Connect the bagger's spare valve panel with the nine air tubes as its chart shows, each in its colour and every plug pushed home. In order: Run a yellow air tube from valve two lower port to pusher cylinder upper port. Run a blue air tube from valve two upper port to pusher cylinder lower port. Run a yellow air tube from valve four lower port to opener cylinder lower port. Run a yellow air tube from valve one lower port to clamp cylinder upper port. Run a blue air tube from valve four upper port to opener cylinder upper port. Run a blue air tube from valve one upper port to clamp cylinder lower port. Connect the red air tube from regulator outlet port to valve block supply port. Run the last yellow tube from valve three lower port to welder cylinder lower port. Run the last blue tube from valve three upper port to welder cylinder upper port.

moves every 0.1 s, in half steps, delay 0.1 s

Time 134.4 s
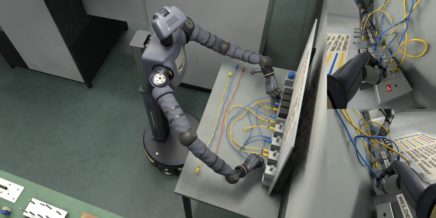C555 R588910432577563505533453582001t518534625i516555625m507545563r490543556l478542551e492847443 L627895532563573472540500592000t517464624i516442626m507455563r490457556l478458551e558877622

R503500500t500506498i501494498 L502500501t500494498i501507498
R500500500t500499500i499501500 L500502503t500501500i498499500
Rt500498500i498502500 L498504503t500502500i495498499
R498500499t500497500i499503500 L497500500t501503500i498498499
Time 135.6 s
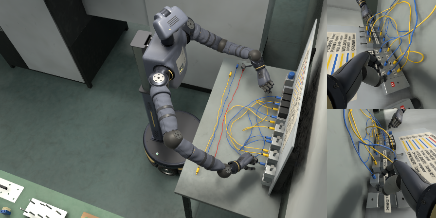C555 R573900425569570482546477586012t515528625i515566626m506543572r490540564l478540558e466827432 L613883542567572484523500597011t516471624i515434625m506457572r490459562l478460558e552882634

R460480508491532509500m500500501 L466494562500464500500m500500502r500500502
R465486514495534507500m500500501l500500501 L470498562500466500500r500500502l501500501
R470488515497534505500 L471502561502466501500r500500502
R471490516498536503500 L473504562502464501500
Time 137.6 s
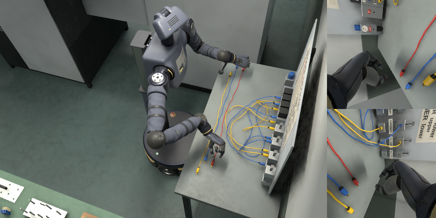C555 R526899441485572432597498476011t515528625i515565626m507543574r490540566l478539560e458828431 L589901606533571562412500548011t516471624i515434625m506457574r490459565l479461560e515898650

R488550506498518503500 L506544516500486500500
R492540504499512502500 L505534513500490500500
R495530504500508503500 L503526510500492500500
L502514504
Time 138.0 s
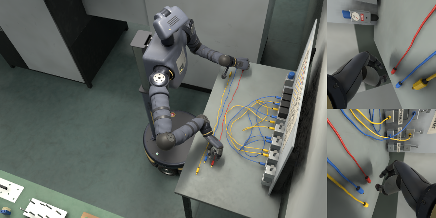C555 R524909442475570434593499464011t515528625i515565626m507543574r490540566l478539560e465834432 L590910610527571566407500538011t516471624i515434625m506457574r490459565l479461560e512899650

R500504500
hold
R500500500
hold
hold
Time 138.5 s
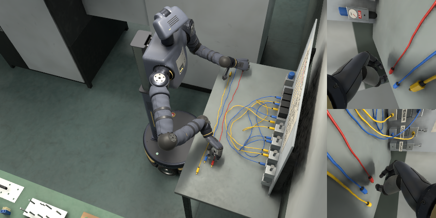C555 R523911442474570434593500464011t515528625i515565626m507543574r490540566l478539560e466834433 L590911610526571566407500537011t516471624i515434625m506457574r490459565l479461560e511899650

Re494508501
Re482522502
Re473530503
Re475530504
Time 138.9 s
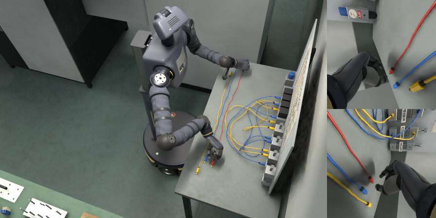C555 R524910443474570434593501464011t515528625i515565626m507543574r490540566l478539560e462838433 L590911610526571566407500537011t516471624i515434625m506457574r490459565l479461560e511899650

Re477530505
Re474532506
Re474534509
Re477530508
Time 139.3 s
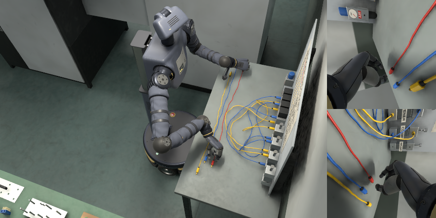C555 R524910442474570434593501463011t515528625i515565626m507543574r490540566l478539560e457845434 L590911610526571566407500537011t516471624i515434625m506457574r490459565l479461560e511899650

Re479530509
Re477532511
Re479532512
Re478534514
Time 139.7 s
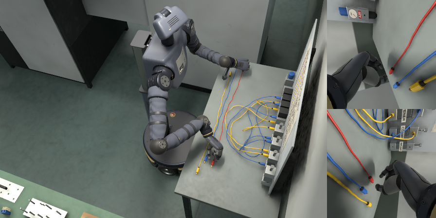C555 R524910442474570434593501464011t515528625i515565626m507543574r490540566l478539560e452852436 L590911610526571566407500537011t516471624i515434625m506457574r490459565l479461560e511899650

Re478536517
Re478534517
Re479536519
Re478542524
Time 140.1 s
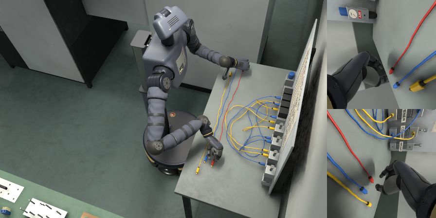C555 R523910442474570434593501464011t515528625i515565626m507543574r490540566l478539560e447859440 L590911610526571566407500537011t516471624i515434625m506457574r490459565l479461560e511899650

Re477546528
Re477548533
Re478550538
Re477554543
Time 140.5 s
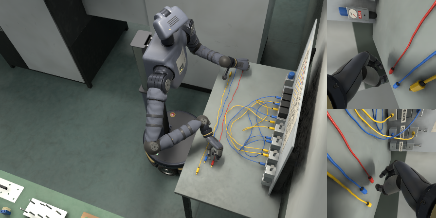C555 R524910443474571434593501464011t515528625i515565626m507543574r490540566l478539560e442870447 L590911610526571566407500537011t516471624i515434625m506457574r490459565l479461560e512899650

Re480556549
R500500500498500499500e482558556
Re485556558
Re491536540
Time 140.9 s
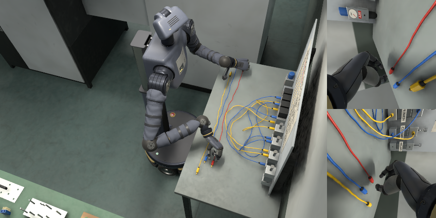C555 R523911442474571434593500463011t515528625i515565626m507543574r490540566l478539560e437882459 L590911610526571566407500537011t516471624i515434625m506457574r490459565l479461560e512899650

hold
hold
R500502500 L500504500
R500516500 L500516500
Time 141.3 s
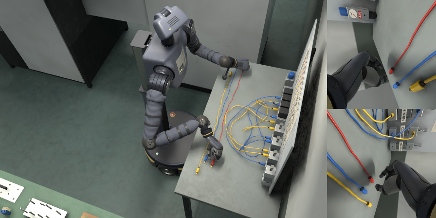C555 R523911442474570434593500464011t515528625i515565626m507543574r490540566l478539560e437884460 L590911610526571566407500537011t516471624i515434625m506457574r490459565l479461560e511899650

R500532500 L500530500500502500500
R499534502 L500534500
R500530503 L499530502500502500500
R500522500501500498500 L500522500500502500500
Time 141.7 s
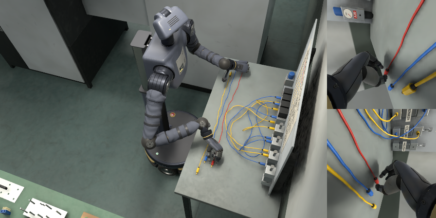C555 R523917443474570434593500464011t515528625i515565626m507543574r490540566l478539560e436885462 L590918610527571565408500538011t516471624i515434625m506457574r490459565l479461560e509899651

R500514500 L500514500
R500506500 L500506500
Lt500500501
Lt500501501
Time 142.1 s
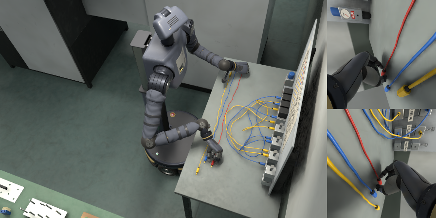C555 R523919443475571434593499463011t514528625i515565626m507543574r490540566l478539560e435885463 L590919610527571565408500539011t514471624i515434625m506457574r490459565l479461560e508899651

Rt501501500
Rt501505500i501494500 Lt500496500i500504500
Rt501506500 Lt501495500i501505500
Rt501506500i501493500 Lt501494500
Rt500506499i501492499 Lt501495500i501507500
Rt500505499i501491499 Lt501495500i501507500
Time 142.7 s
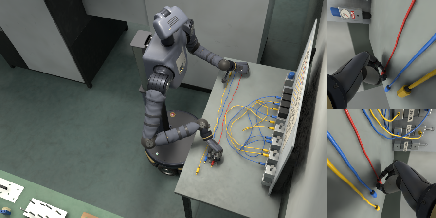C555 R524919442475571434593499464004t515533625i515562626m507543574r490540566l478539560e435885463 L590919610528571565408500539005t515467625i515437626m506457574r490459565l479461560e508899651

Rt500501500i501494499 Lt500495500i501507500
Rt501506498i502491497m500500499l501500499 Lt500498499i501506498
Rt501512496i502487495m500500497r500500497l501500497 Lt501493497i502511496m500500498r500500499l500500499
Rt502516495i503484494 Lt502487495i503516494m500500497r500500497l500500497
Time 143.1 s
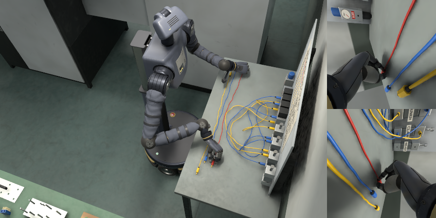C555 R524919442475571434593499464002t515534624i516559626m507544574r490540566l479539559e435885463 L590919610528571565408500539002t515465625i515439626m506457575r490459565l479461560e508899651

Rm500500497 Lt502485494i503516494l501500497
Ri503484494m500500497r500500497l500500498 Lt502485495m500500497r500500497
Rm500500497l500500498 Lm500500497r500500497l501499498
Rm500500497r500500497l501501498 Lm500500497l500500498
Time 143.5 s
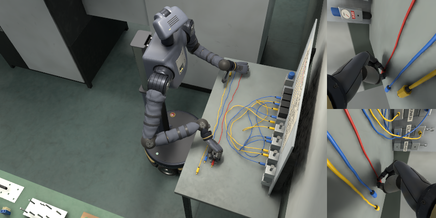C555 R524919442475571434593499464001t515536624i516559626m507544570r491540562l479540556e435885463 L590919610528571565408500539000t515464624i516440626m506456571r490459562l479461557e508899651

Rm500500497r499500497l501501498 Lm500500497r500500497l500500498
Lm500500497l500500498
R499500502m500500497r500501497l500500498 L497500500m500500497r500499497l500499498
R499498502 L497498500
Rm500500497r500501498l500500498 L500498500m500500497r500499498l500499498
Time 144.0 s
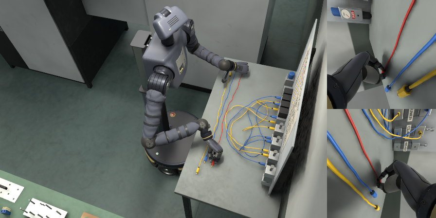C555 R524919443475571434593499464001t515535624i516558626m507544566r490541558l479540553e435885463 L590919610527571565408500539000t515464624i516441626m506456566r490459558l478460553e508899651

Rt501510497i501489496m500501498r499501499l500501499 Lt501491497i501511496m500500497r500499498l500499498
Rt501506498i501492498r499502499 Lt501494499i501507498m500499498
Rr500501500 Lt501494498r500499500
R500494500t501507498m500500501r500501501l500500501 L500496500i501507498m500500501l501500501
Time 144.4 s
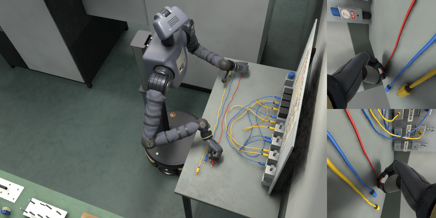C555 R523919443474571434593500464002t515534624i516559626m507545563r490542556l478541551e435885463 L590919610527571565408500539002t515465624i516441626m506456564r490458556l478458551e509899651

R502474501r500500501 L500480500500502500500r500500502
R505452506500496500500 L500460500500504500500
R516438526499486502500 L502446497500510500500
R526434546499476502500 L503438492498518499500
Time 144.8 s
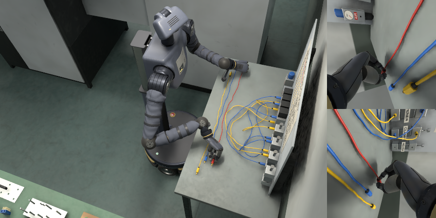C555 R525911444476571433594500466002t515534624i516558626m507545564r490542557l478541552e437884461 L590913610529571565409500541002t515465624i516441626m506456564r490458558l479459552e511898652

R537434558499468502500 L505440489498526499500e525480527
R542436565499464502500 L507446487498528499500e526476533
R548442571500464503500 L508452486498530499500
R550448575500464503500m500500501 L510460485498530499500
